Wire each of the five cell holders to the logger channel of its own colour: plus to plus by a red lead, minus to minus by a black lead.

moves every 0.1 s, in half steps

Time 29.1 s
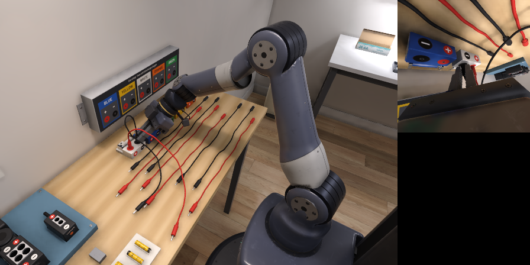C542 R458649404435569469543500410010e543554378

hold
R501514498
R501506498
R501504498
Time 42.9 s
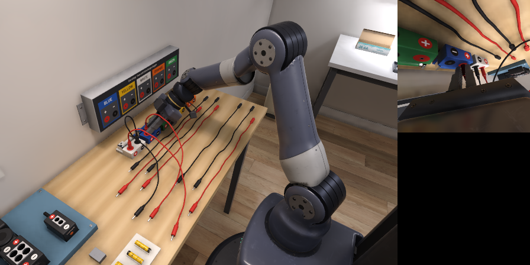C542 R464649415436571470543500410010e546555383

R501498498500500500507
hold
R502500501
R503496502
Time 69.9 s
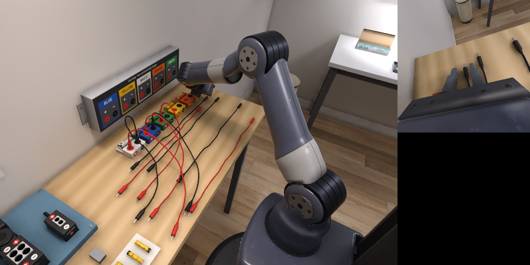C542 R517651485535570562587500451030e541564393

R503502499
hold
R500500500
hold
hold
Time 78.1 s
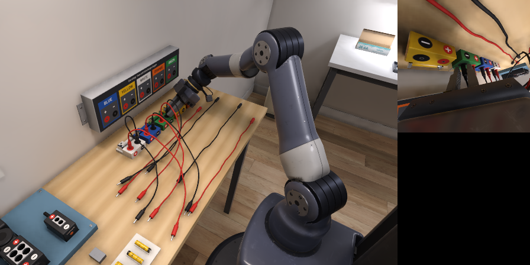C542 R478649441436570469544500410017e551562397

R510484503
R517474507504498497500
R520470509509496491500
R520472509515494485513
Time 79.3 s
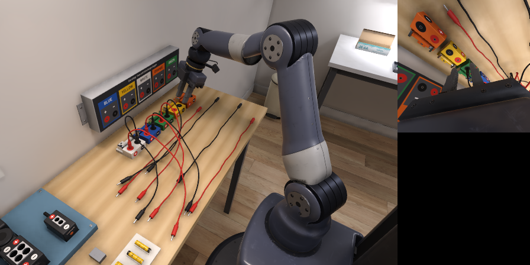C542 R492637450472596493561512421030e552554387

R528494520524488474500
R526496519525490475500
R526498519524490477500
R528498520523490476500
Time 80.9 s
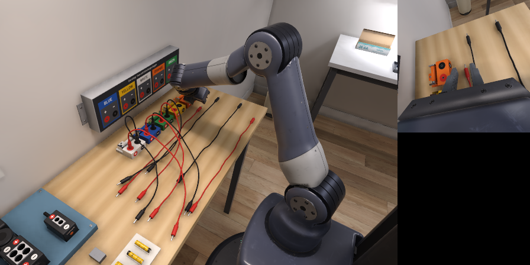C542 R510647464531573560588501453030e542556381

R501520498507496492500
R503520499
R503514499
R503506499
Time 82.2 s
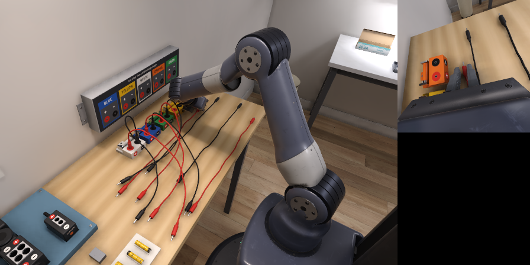C542 R510655464532571563589501454017e539559383

R501514498
R500508500
R500504500
R503502499
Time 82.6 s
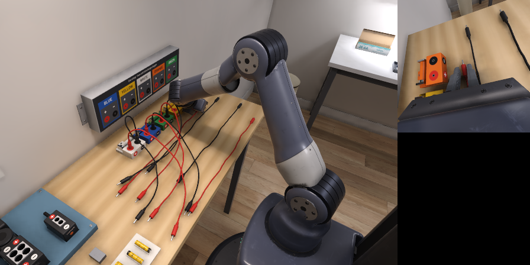C542 R510657464532571563589501454017e538560384

R503500499
R503500499500502500500
R503500499500502500483
hold
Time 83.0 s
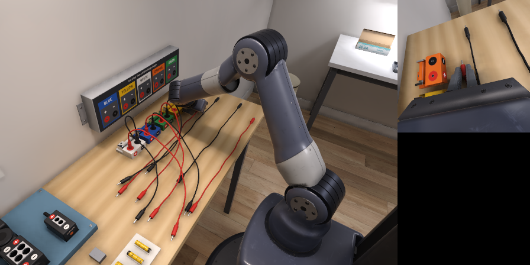C542 R510657464533570563588500453011e537560384

hold
hold
R500498500
R500490500498500503500
R500480500494502506500
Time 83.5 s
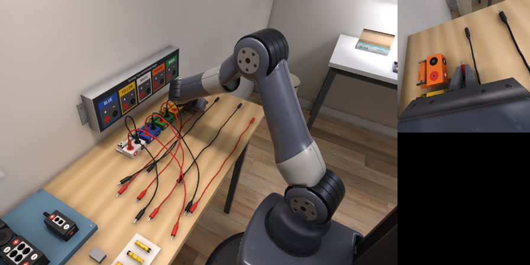C542 R510656464532572562588501453010e538560384

R500476500490504510500
R500478500484508516500
R497478496479510521500
R491476495476510526500
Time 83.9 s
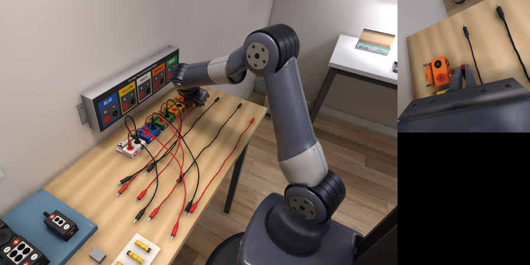C542 R509651464525583550585506447010e543557383

R488478493476510526500
R486480492474512527500
R484484491474512527500
R483484490476510526500
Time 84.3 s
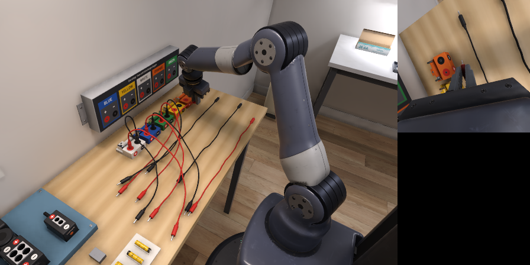C542 R505647462511594531578511438010e547556384

R481484489476510526500
R483486490475512525500
R481488489474512527500
R481488489474510527500
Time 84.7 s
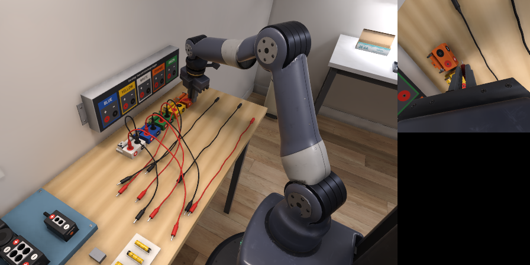C542 R500644460494599513570513430010e550556387

R481488489475510525500
R479488488475512525500
R479490488475512527500
R479490488475512527500
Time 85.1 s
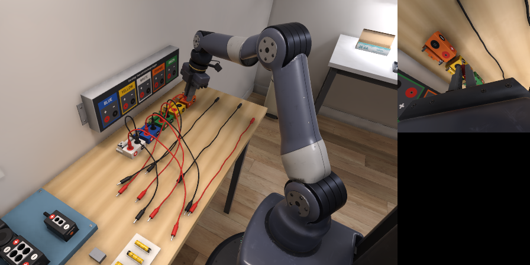C542 R496642458474597495561512422010e552558391

R481490489475510525500
R479490488475510525500
R478492490475512527500
R477494487475512527500
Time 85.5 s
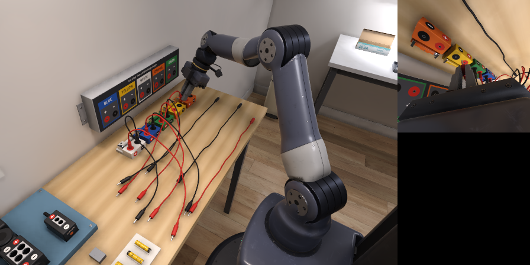C542 R491640455455587480552508415010e554560396

R479494488475510525500
R479496488475510525500
R483498490478510522500
R485502489485508519500
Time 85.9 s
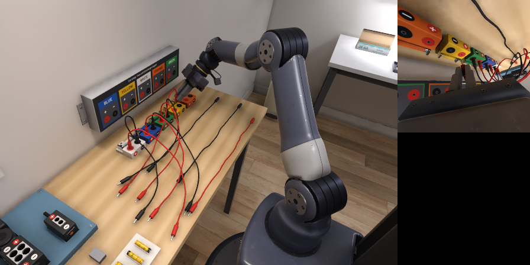C542 R486640453439574470545501411010e555563400

R489510491491504511500
R494516494
R497512496
R499508497
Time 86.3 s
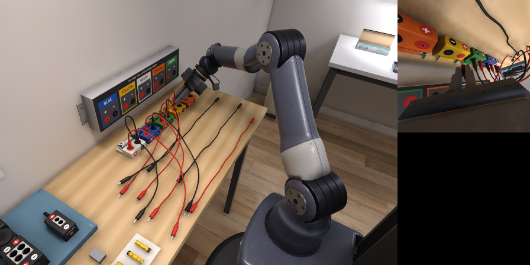C542 R485643452436571469544500410010e554564401

R500504500
hold
hold
hold
R501506498
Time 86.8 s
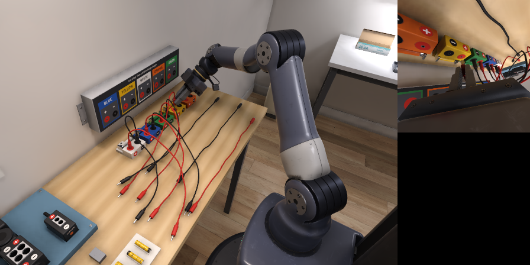C542 R485643453437571469544500410010e554565401

R499512497497500501500
R499512497
R501510498500500500500
R501510498
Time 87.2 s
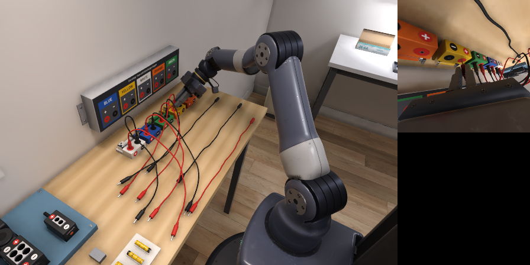C542 R484646452436571469544499410010e554566403

R501512498
R501514498
R501518498
R501520498
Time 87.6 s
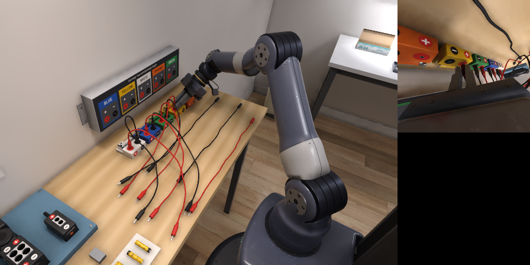C542 R484648452436570469544500410010e553567403

R501524498
R501520498
hold
R501512498
R501504498
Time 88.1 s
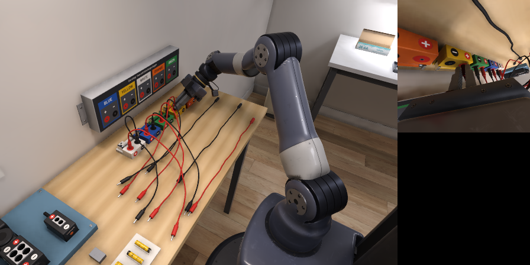C542 R484649452436570469544500410010e553567404

hold
hold
R501498498500500500500
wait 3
R501498498500500500510
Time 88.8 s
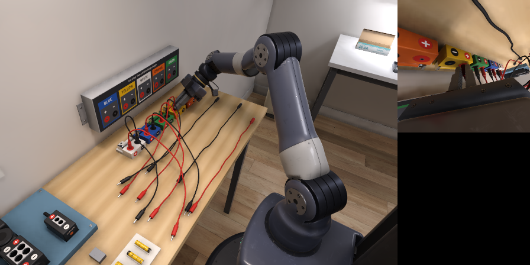C542 R484649452436570469544500410010e553567404

R501498498500500500507
hold
hold
hold
R507490504
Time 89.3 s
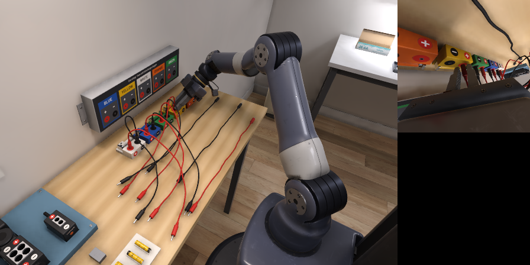C542 R484649452436570469544499410017e553567403

R513480505501500498500
R518472508506498494500
R522466510511496488513
R527466513517492482500
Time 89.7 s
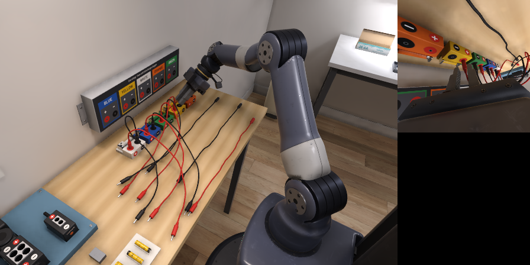C542 R489643455442576472546502411023e555564401

R530470517522490478500
R532476520523490476500
R536480522524490474500
R537484523524490474500
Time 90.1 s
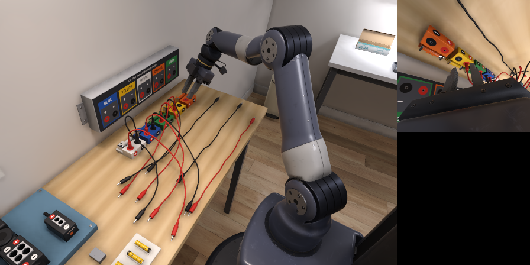C542 R496638459459589482553508416030e555561397

R537488523524490474500
R536492525524490477500
R538494526525488475500
R538496526524488474500
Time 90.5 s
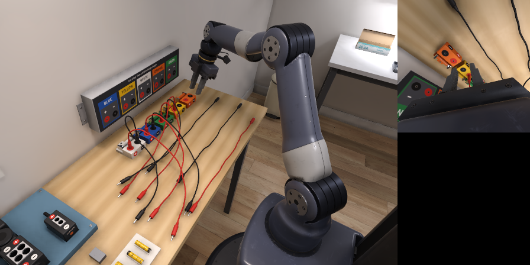C542 R504636465477597497562512423030e555559394

R536496525524490474500
R536498525524490474500
R536498525523490476500
R537500528524490477500
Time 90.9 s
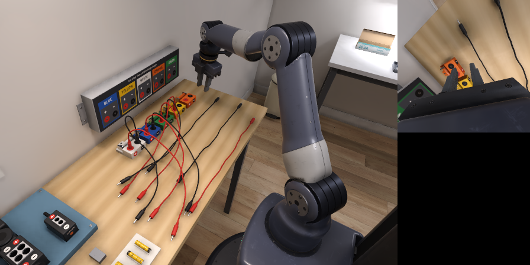C542 R512636471495599513570513430030e554557392

R538500526525490475500
R536500525524490474500
R536500525524490474500
R538504526524490474500
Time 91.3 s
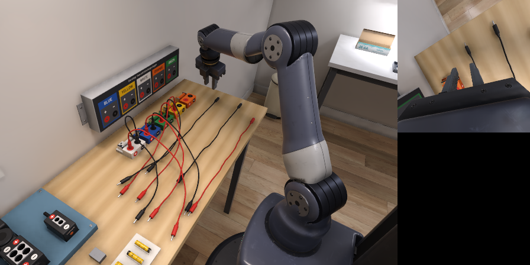C542 R520637477512594531578510438030e554556390

R536508525524490477500
R534514526524490477500
R531520522524490474500
R525528516524490474500
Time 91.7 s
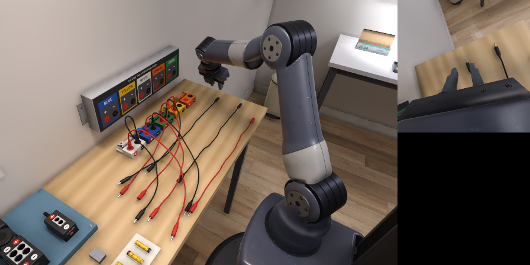C542 R527641483526583549584506446030e553556389

R518536513523490476500
R509534508521490479500
R503528502516492484500
R503526499510494490500
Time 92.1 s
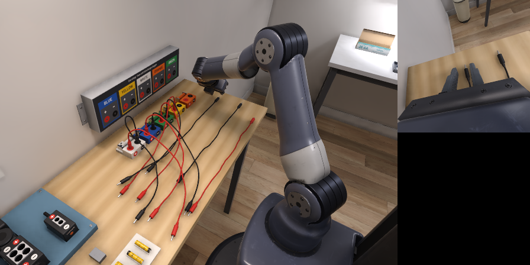C542 R529648484533572561588500452030e549558390

R503524499505498496500
R503516499503500499500
R501510498
R501506498
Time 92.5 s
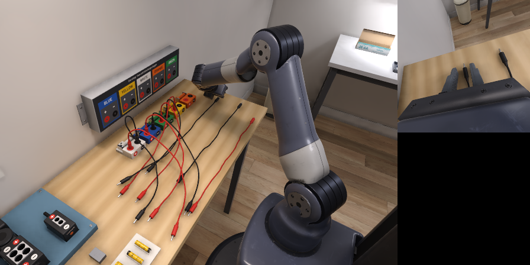C542 R529652484534570563588500452030e548559391

hold
hold
R500510500498502499487
R500518500
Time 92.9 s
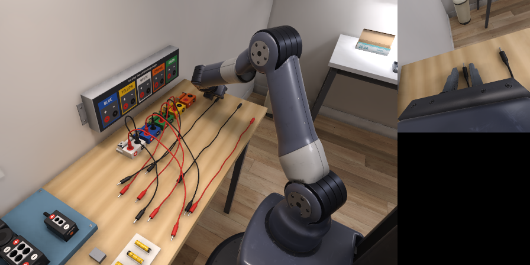C542 R529654484535570562588499452023e548560392

R500522500
R501518498
R501514498499500502500
R501508498
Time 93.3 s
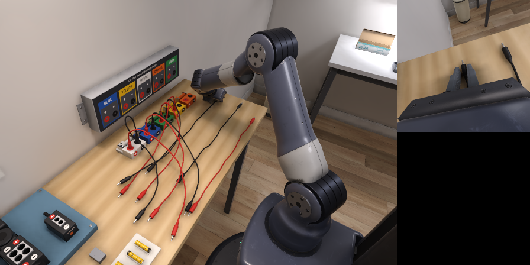C542 R529657484534571562587500452017e546562394

R503506499
hold
hold
R500504500500502500483
hold
